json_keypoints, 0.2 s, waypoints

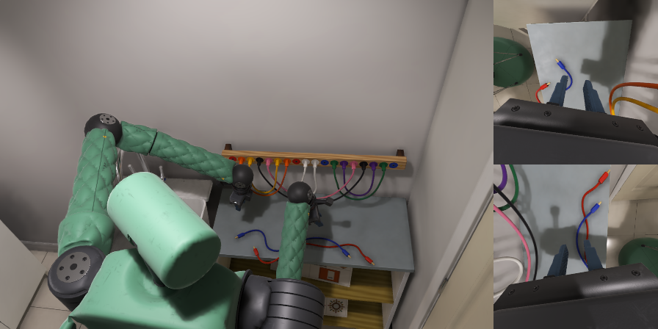R 677 -250 175, 17 -33 -93, -96 -26 -8, 31. L 698 69 186, 10 16 -98, 97 -22 6, 31. Camera -262 -316 1534, 64 22 -73, 21 -97 -11
{"right": {"points": [657.1, -211.0, 286.3, 701.7, -243.7, 176.8, 652.9, -257.2, 172.7]}, "left": {"points": [687.0, 49.0, 303.8, 723.2, 62.9, 187.4, 673.8, 74.1, 184.4]}}

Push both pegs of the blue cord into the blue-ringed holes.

{"right": {"points": [657.0, -235.6, 262.1, 694.0, -275.1, 152.1, 643.6, -280.2, 148.6]}, "left": {"points": [683.1, 49.3, 275.7, 715.6, 68.6, 158.9, 664.4, 72.4, 156.6]}}
